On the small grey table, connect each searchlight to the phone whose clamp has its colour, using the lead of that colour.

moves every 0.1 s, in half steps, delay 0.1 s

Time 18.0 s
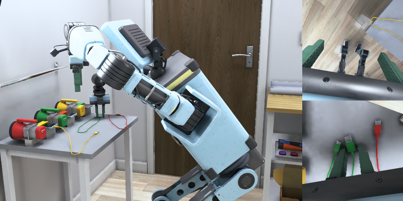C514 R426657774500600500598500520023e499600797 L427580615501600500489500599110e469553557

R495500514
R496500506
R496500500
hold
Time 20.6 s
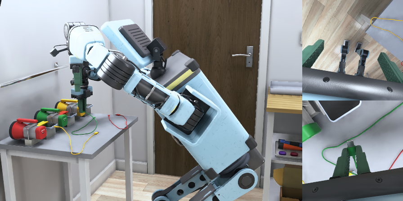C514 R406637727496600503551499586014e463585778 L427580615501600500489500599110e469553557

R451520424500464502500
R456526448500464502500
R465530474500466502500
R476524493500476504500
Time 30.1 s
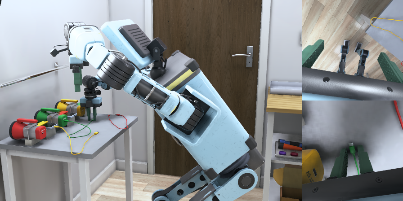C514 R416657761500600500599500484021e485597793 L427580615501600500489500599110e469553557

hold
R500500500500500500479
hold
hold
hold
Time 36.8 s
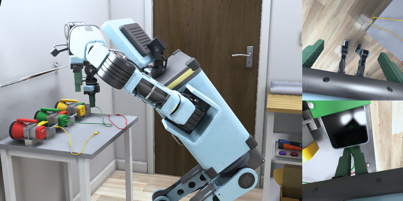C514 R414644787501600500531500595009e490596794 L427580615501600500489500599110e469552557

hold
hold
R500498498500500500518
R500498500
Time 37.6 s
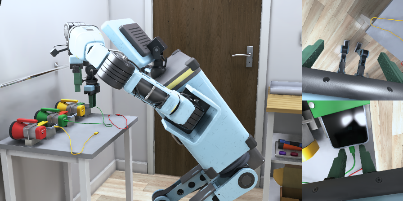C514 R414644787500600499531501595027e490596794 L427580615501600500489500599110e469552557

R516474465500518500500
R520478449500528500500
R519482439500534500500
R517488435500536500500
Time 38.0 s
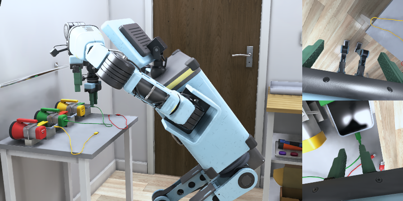C514 R418639778499600500545501589027e492596795 L427580615501600500489500599110e469552557

R515492433500536500500
R515494433498536500500
R513496432498536500500
R513498432500534498500
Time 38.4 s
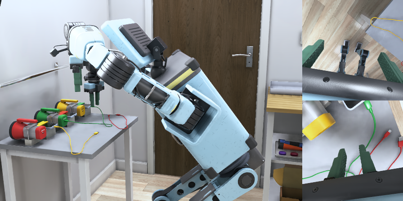C514 R421637764499600500567501574027e490595794 L427580615501600500489500599110e469552557

R511498432500534498500e476490493
R509498432498536500500e474488491
R509500432498536500500e472490489
R509502432500536500500e471490487 Le502500500
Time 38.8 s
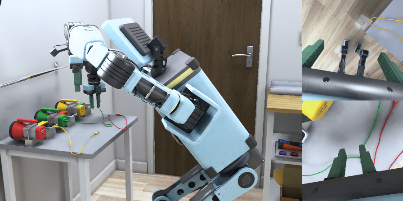C514 R423636751500600500582500557027e486594793 L427580615501600500489500599110e469552557

R509500430500536500500
R509502430498536500500
R507504432498534500500
R507506432500534500500
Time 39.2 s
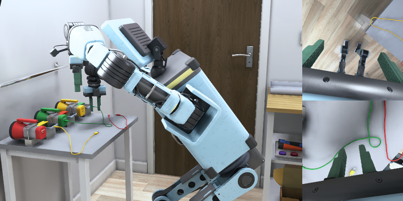C514 R425637734500600500596500530027e476591788 L427580615501600500489500599110e469552557

R507510432500536500500
R507512432498536500500e459490474
R507516434498534500500e459488472
R507520436500534500500
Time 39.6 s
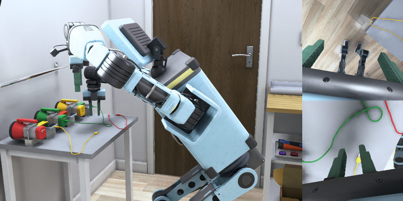C514 R426638721500600500600500507027e469590783 L427580615501600500489500599110e469552557

R505530440500536500500
R504538446498536500500
R504542460498534500500
R503542474498532500500
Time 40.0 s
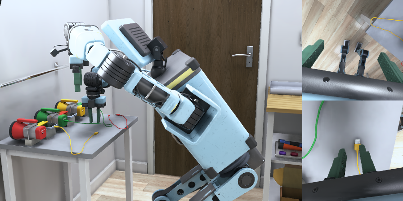C514 R427645708500600500598500481027e461590777 L427580615501600500489500599110e469552557

R501532486500524500500
R500518496500514500500
R500508500
hold
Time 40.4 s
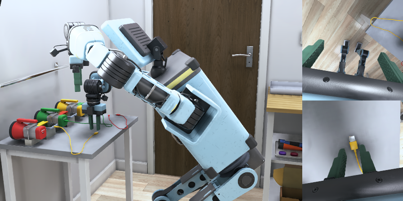C514 R427652704500600500593500463027e458593774 L427580615501600500489500599110e469552557

hold
hold
R502510498
R504522498
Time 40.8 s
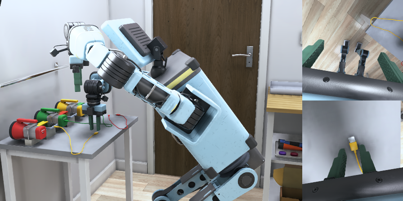C514 R428653704500600500593500463027e458593774 L427580615501600500489500599110e469552557

R504524500
R502520500e502500504
R500512500
hold
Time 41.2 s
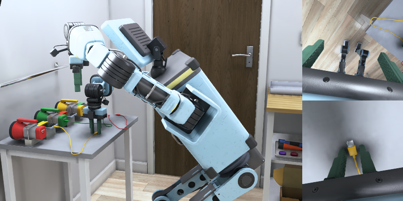C514 R428657704500600500593500463027e458594774 L427580615501600500489500599110e469552557

R500502500
R500502500500500500473
hold
hold
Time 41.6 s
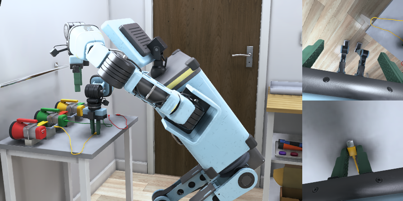C514 R428657704500600500593500463015e458594774 L427580615501600500489500599110e469552557

hold
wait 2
R500484502500496500500
R500468504500492500500
R500456510500482500500
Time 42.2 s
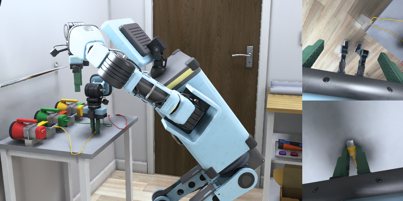C514 R428655704500600500594500465014e458594774 L427580615501600500489500599110e469552557

R497452514502472500500
R495452522502466500500
R495458530502464500500
R494464538502462500500
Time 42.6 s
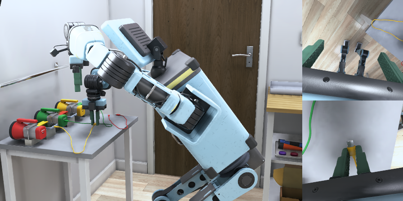C514 R427645708500600501599500485014e460591776 L427580615501600500489500599110e469552557

R494468542502462500500
R492474546502464500500
R492478548502464500500
R490484550502464500500
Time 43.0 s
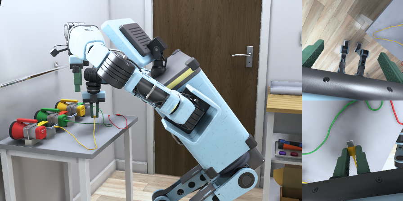C514 R426638719499600501599500517014e467590782 L427580615501600500489500599110e469552557

R490488552504464500500e529498519
R490492554504462500500e529498519 Le498504500
R490496552502462500500
R490498552502464500500
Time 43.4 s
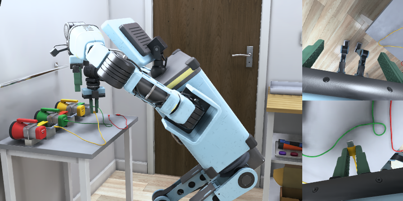C514 R424636729499600503592500540014e472590785 L427580615501600500489500599110e469552557

R488498552502464500500
R488500552502462500500
R488502552502462502500
R488504552502464502500
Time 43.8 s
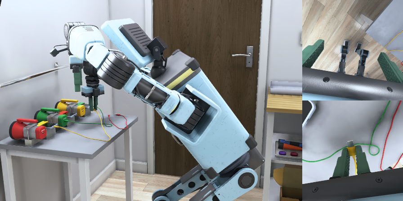C514 R422636740498600503577500564014e478592789 L427580615501600500489500599110e469552557

R486506551502464500500
R484506549502462500500
R484508549502462502500
R480512547500462502500
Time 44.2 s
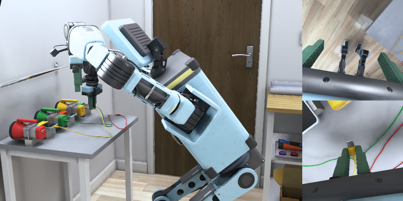C514 R419637751496600503556500583014e483593791 L427580615501600500489500599110e469552557

R476516545500462502500
R474522535502464502500
R473528527502466502500
R479524515502476500500
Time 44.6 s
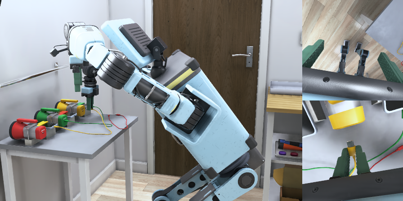C514 R414641760494600502532500595014e485595792 L427580615501600500489500599110e469552557

R490516506500486500500
R496506500
hold
hold
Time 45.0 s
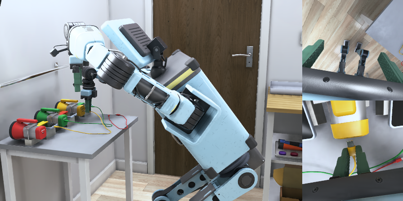C514 R411644761494600502523500597014e484596792 L427580615501600500489500599110e469552557

R494500504500498500500
R488500507500496500500
R488500507
R490500506e494492498
R494500504
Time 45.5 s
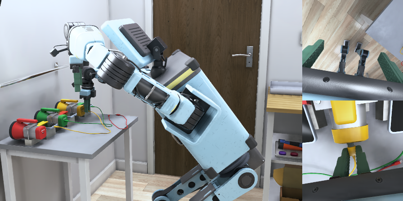C514 R409644763494600501521500598014e483595791 L427580615501600500489500599110e469552557

R496500502
R496504502
R496506502
R496508504
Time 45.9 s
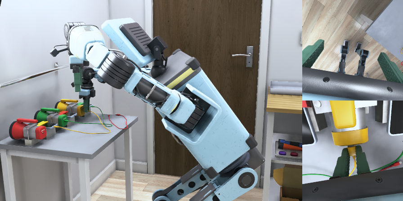C514 R409644763494600501521500598014e482595791 L427580615501600500489500599110e469552557

hold
R498502506500500498500
R500500508
R500500510500504496500
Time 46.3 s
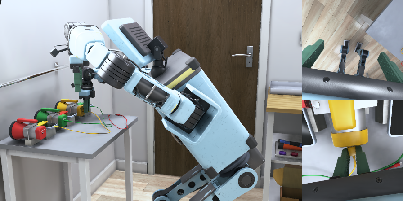C514 R409645763495600501521500598014e482595791 L427580615501600500489500599110e469552557

R498498508498508494500
R498498506500510494500
R496498504500512496500
R494498500500512498500
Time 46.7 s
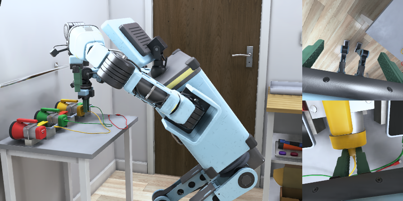C514 R408645764499600500525500597014e480595790 L427580615501600500489500599110e469552557

R492498500502510500500
R494498500502506500500
R496498500
hold
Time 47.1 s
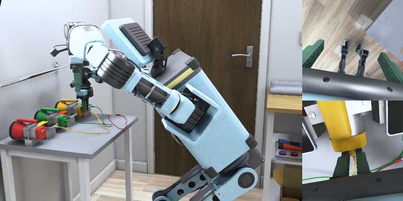C514 R408645764500600501531499595014e479594790 L427580615501600500489500599110e469552557

hold
R492500502e496510500 Le500508502
R488500503
R486500505
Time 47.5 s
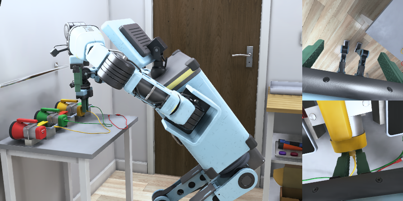C514 R407645764500600501531499595014e478596789 L428580615501600500489500599110e469553557

R484500505
R482500505500500504500
R478500507502500506500
hold
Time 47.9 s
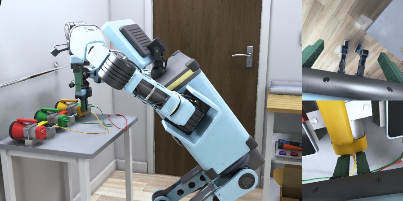C514 R406644764501600500531500595014e477596789 L428579615500600500490500599110e469553557

hold
R486500505502500506500
R494500502500500504500
R498500500
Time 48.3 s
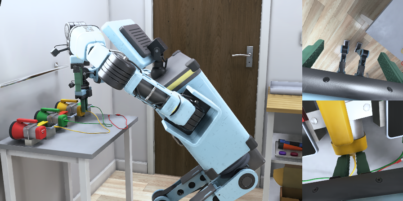C514 R406644764502600500531499595014e477596789 L428580615500600500489500599110e469553557

R500500500
R500500498
hold
hold
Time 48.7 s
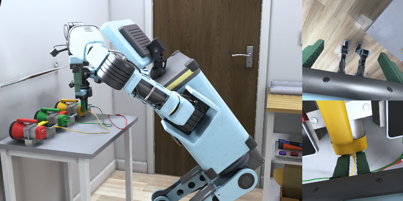C514 R406645764500600500531500595014e478596789 L427580615501600500489500599110e469553557

R500500498500500500513
hold
R500500500
R500498502
R506486502500502500500
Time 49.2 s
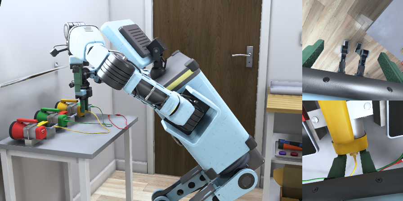C514 R406644764500600500531500595027e478596789 L427580615501600500489500599110e469553557

R518474503500504500500
R542470510500508500500
R565472521500510500500
R579478531500510500500
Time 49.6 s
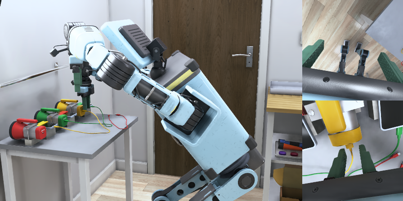C514 R413639765500600500535500594027e485596792 L427580615501600500489500599110e469553557

R584486538500510500500
R584492542500510500500
R582498546500508498500
R580508548500508498500
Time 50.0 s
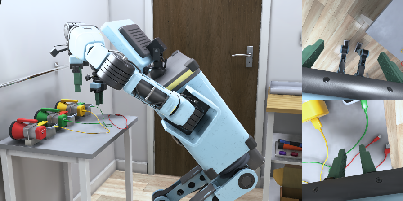C514 R431637773499600500542500591027e504599798 L427580615501600500489500599110e469553557

R578518545500510498500e586522508
R570534543500510500500e582524504
R560550539500510500500e576520499
R539554524500510500500e552510498
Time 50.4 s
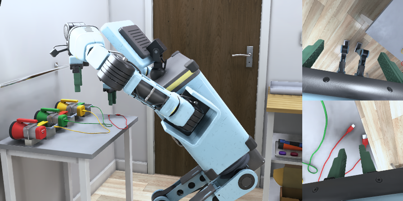C514 R445641782500600500547500588027e518602798 L427580615501600500489500599110e469554557

R520548511500508500500e526504499
R506534504500508500500e510502500
R500520502500508500500e502502500
R500510502500506500500
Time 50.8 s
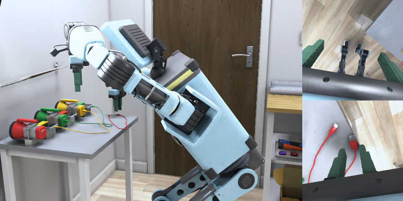C514 R451651785500600500554500584027e526604798 L427580615501600500489500599110e469553557

hold
hold
hold
R502512500
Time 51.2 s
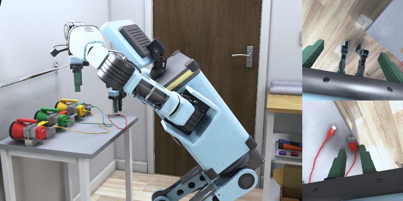C514 R451652785500600500555500583027e526604798 L427580615501600500489500599110e469553557

R502526500
R502526502
R500520500
R500512500
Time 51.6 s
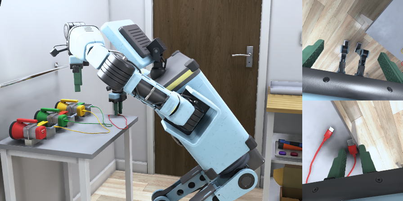C514 R451656785500600500555500583027e527604798 L427580615501600500489500599110e469553557

hold
hold
R500500500500500498473
hold
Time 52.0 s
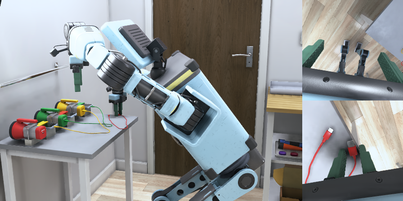C514 R451657785500600500555500583027e527604798 L427580615501600500489500599110e469553557

R500500500500500500500
hold
hold
hold
R500486500500498500500
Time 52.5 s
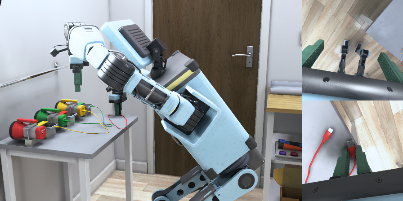C514 R451657785500600500555500583014e526603798 L427580615501600500489500599110e469553557

R498468498502496500500
R491446488502494502500
R481432477500494500500
R464432460500494500500
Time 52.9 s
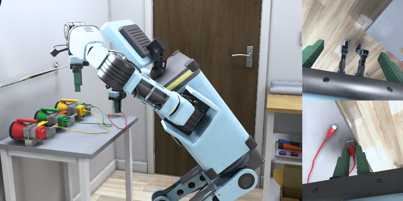C514 R450649784499600501552500585014e523602798 L427580615501600500489500599110e469553557

R450440442500494500500
R443454429500494500500
R439470423500494502500
R437482419500494502500
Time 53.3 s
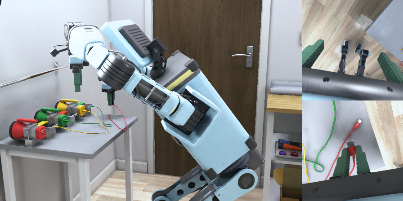C514 R439637771500600501549499587014e506599798 L427580615501600500489500599110e469553557

R440488417500494502500
R440492415500494502500e409480478
R442496413500494502500e411478472
R444500411500494502500e411478466
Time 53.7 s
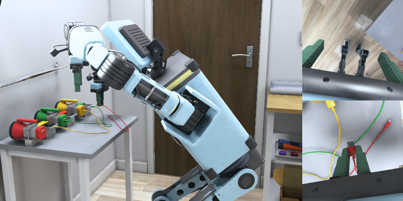C514 R425634753498600501545499590014e486595793 L427580615501600500490500599110e469552557

R448502412500494502500e418484462
R450500410500494500500e418484454
R454500410500494500500e420484448
R456500408500494502500
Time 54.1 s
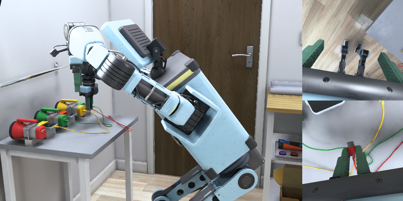C514 R415635736498600502541499591014e472592786 L427580615501600500489500599110e469553557

R456502406500494502500
R458502404500494502500
R460502404500494502500
R460500404500494502500e441490427
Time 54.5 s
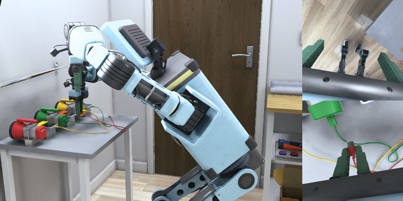C514 R404635713497600503537499593014e453589768 L427580615501600500489500599110e469553557

R462502404500492502500e445486422
R462504404500494502500
R462504402500494502500
R462508402500494500500
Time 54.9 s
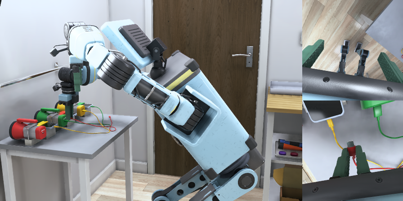C514 R397635695496600503533499595014e444588755 L427580615501600500489500599110e469553557

R460508406500494502500
R456514412500494502500
R453522424500494502500
R458530452500494502500
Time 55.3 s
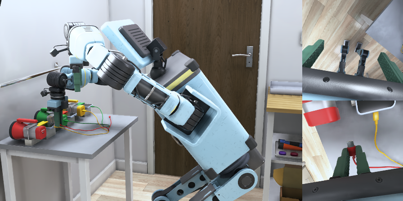C514 R386638673496600503528498596014e435589729 L427580615501600500489500599110e469553557

R463532478500494502500
R476524497500494502500
R488514501500494502500
R496506502
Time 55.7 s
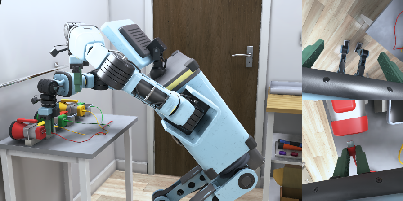C514 R380644669494600503524498597014e433592724 L427580615501600500489500599110e469553557

hold
hold
hold
hold
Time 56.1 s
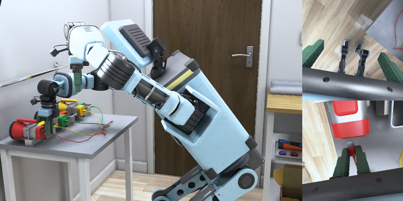C514 R379644669494600503523498597014e433592724 L427580615501600500489500599110e469553557

hold
hold
R494498504498498500500
R488498507498496500500
